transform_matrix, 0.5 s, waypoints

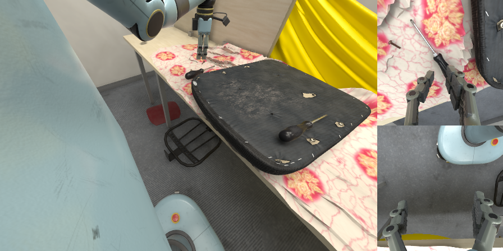R 217 -242 744, 0 0 -100, 0 100 0, 104. L 517 561 841, -4 -2 -100, -48 -88 4, 24. Camera 116 63 1104, 35 52 -78, 83 -55 0
right matrix: -1.000 0.000 0.004 0.217 0.000 1.000 0.000 -0.242 -0.004 0.000 -1.000 0.744; gripper: 0.104
left matrix: 0.876 -0.480 -0.044 0.517 -0.482 -0.876 -0.021 0.561 -0.028 0.039 -0.999 0.841; gripper: 0.024

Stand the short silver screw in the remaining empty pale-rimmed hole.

right matrix: -1.000 0.000 0.003 0.217 0.000 1.000 0.000 -0.242 -0.003 0.000 -1.000 0.743
left matrix: 0.960 0.276 -0.046 0.504 0.276 -0.961 -0.021 0.608 -0.050 0.008 -0.999 0.790
